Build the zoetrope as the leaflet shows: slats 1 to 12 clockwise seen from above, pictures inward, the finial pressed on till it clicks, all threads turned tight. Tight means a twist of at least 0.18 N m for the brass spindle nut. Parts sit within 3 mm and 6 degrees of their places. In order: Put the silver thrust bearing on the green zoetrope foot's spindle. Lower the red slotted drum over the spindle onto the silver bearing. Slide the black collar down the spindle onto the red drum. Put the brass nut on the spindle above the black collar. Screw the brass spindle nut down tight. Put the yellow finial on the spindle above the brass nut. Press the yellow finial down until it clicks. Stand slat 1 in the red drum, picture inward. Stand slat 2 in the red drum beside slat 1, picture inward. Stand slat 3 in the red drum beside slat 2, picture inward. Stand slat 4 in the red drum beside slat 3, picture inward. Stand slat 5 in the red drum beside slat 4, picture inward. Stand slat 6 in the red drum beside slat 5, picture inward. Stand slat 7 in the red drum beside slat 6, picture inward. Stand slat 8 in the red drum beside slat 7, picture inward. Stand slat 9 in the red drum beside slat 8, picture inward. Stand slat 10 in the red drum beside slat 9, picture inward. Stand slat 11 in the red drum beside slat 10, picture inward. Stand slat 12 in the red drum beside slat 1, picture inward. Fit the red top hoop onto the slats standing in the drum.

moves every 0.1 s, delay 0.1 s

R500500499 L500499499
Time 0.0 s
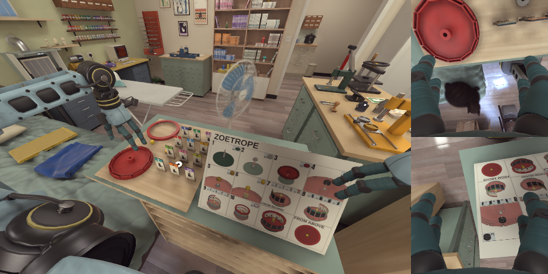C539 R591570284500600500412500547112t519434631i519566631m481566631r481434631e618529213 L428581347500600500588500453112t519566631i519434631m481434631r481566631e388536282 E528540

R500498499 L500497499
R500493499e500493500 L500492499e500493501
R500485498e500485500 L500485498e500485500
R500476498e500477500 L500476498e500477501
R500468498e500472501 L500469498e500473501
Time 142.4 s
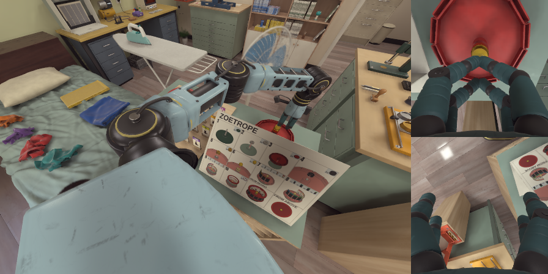C553 R606565233500600500448500585112t519434631i519566631m481566631r481434631e593523159 L591619355500600500554500584000t518504629i519495630m481495631r481505631e517551338 E559554

hold
hold
hold
hold
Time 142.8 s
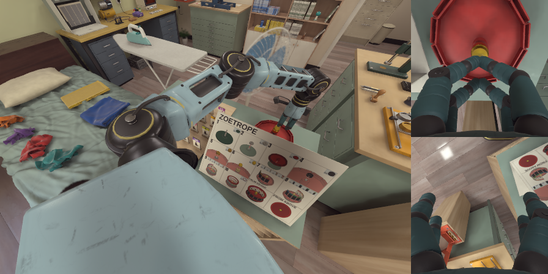C553 R606567233500600500448500585112t519434631i519566631m481566631r481434631e593524159 L591620355500600500554500584000t518504629i519495630m481495631r481505631e517549337 E559554

hold
L497489501
L495479502t500479487i500534474m500535472r500464472
L487473504t500486491i500525483m500526481r500473481
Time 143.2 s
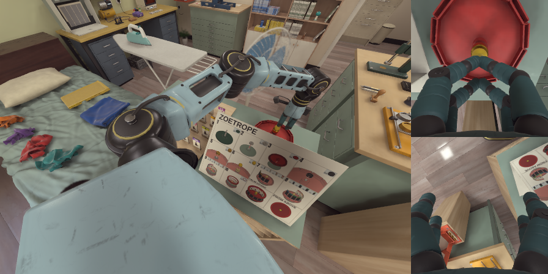C553 R606567233500600500448500585112t519434631i519566631m481566631r481434631e593524159 L591619355500600500554500584000t518504629i519495630m481495631r481505631e517549337 E559554

L477475508t500501498i500504495m500505494r500495494
L461485514t500513501i500489500m500488499r500511499
L446495521t500513502i500486501m500486500r500514500
L435503526
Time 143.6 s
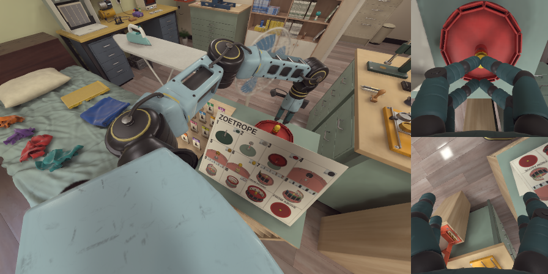C553 R606567233500600500448500585112t519434631i519566631m481566631r481434631e593524159 L584612358501600500554499584004t518512629i519491629m481491629r481509630e510544342 E559554

L428507528t500504501m500494501r500506501e437496525
L426508529i500498501
L424509529
L425509529t500499500
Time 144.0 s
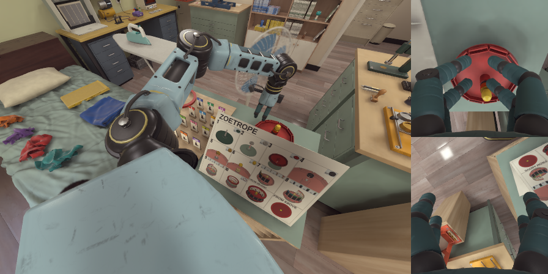C553 R606566233500600500448500585112t519434631i519566631m481566631r481434631e593523158 L563614366501600500554499584020t518518631i519482631m481482631r481518631e491542350 E559554

L425510529m500501500
L425510529i500501500r500499500
L425510529
L425509529
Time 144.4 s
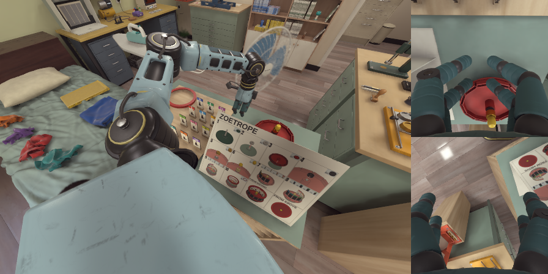C553 R606566233500600500448500585112t519434631i519566631m481566631r481434631e593523159 L540616376501600500554499584019t518517631i519482631m481482631r481518631e471544353 E559554

L425509529
L425509529
L425509529
L425509528
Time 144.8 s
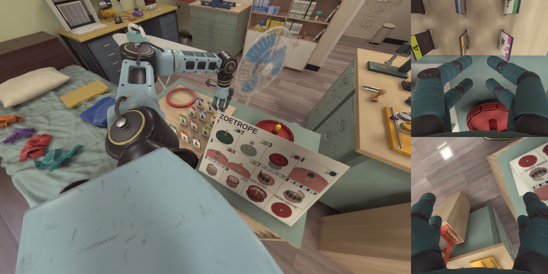C553 R606566233500600500448500585112t519434631i519566631m481566631r481434631e593524159 L518619385501600500554500584018t518517631i519483631m481483631r481517631e453548350 E559554

L426509529
L427509528
L430508527
L441507522e481509487
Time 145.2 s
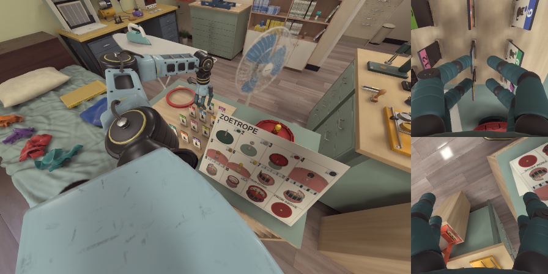C553 R606566233500600500448500585112t519434631i519566631m481566631r481434631e594523159 L496622394501600499554500584018t518517631i519483631m481483631r481517631e440552345 E559554

L454505517
L472503510
L485501504
hold
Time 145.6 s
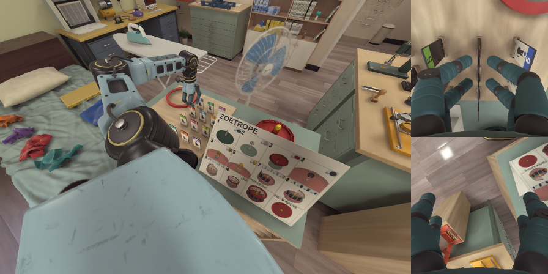C553 R606566233500600500448500585112t519434631i519566631m481566631r481434631e594523159 L482624400501600499554500584018t518517631i519483631m481483631r481517631e435554341 E559554

hold
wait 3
L501499499
hold
L501499498
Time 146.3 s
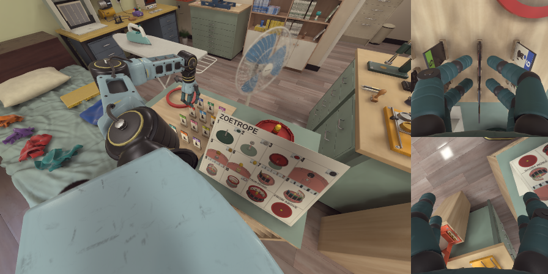C553 R606566233500600500448500585112t519434631i519566631m481566631r481434631e594523159 L481624400500600500554500584018t518517631i519483631m481483631r481517631e435554341 E559554

hold
hold
hold
L499507499
